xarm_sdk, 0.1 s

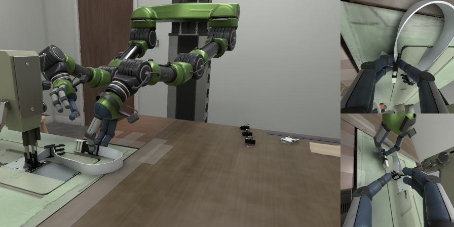R 848 -90 100, 66 65 -38, 59 -13 80, 23, tips 0 -21 146, 12 20 146, -12 19 146. L 893 33 25, 23 -28 -93, 97 5 22, 1, tips 0 7 144, 12 -8 146, -12 -13 147. Camera 1416 436 280, -91 -33 -24, -35 94 3
right.set_servo_cartesian([847.5, -90.1, 99.9, 115.6, -27.9, 122.1])
right.set_gripper_position(158)
right.move_thumb(0.0, -21.0, 145.5)
right.move_index(11.5, 19.6, 146.5)
right.move_middle(-11.5, 19.3, 146.1)
left.set_servo_cartesian([892.7, 33.1, 25.3, 166.5, 16.7, 88.8])
left.set_gripper_position(5)
left.move_thumb(0.0, 7.4, 143.9)
left.move_index(11.5, -8.1, 146.1)
left.move_middle(-11.5, -12.8, 146.9)

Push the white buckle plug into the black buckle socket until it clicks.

right.set_servo_cartesian([848.9, -90.0, 98.9, 115.6, -27.9, 122.1])
right.set_gripper_position(160)
right.move_thumb(0.0, -20.4, 145.5)
right.move_index(11.5, 20.0, 146.4)
right.move_middle(-11.5, 19.4, 146.1)
left.set_servo_cartesian([892.1, 32.7, 22.4, 166.5, 16.5, 88.8])
left.set_gripper_position(0)
left.move_thumb(0.0, -11.8, 133.6)
left.move_index(11.5, 7.1, 138.3)
left.move_middle(-11.5, 6.3, 138.5)
